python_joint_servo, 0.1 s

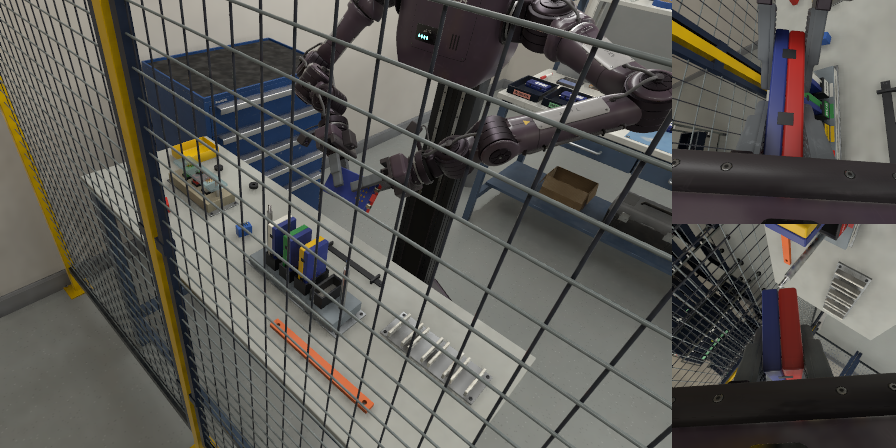R joints 23 27 -37 106 -41 -31 -4, 536 39 1119, 51 66 -54, -76 7 -64, 28. L joints 71 62 -95 108 -18 7 -162, 533 85 1127, 39 -74 -54, -76 7 -64, 28. Torso joints 928. Base. Camera 1207 508 1651, -64 -45 -62, -63 77 9
right.servo_j([0.395, 0.467, -0.652, 1.846, -0.712, -0.547, -0.069])
right.gripper.move(0.028)
left.servo_j([1.240, 1.081, -1.653, 1.885, -0.322, 0.115, -2.836])
left.gripper.move(0.028)
torso.move(0.928)
base.move(0.000, 0.000, 0.000)

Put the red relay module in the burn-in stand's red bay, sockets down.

right.servo_j([0.396, 0.467, -0.652, 1.848, -0.714, -0.547, -0.070])
right.gripper.move(0.016)
left.servo_j([1.240, 1.082, -1.653, 1.886, -0.320, 0.114, -2.835])
left.gripper.move(0.044)
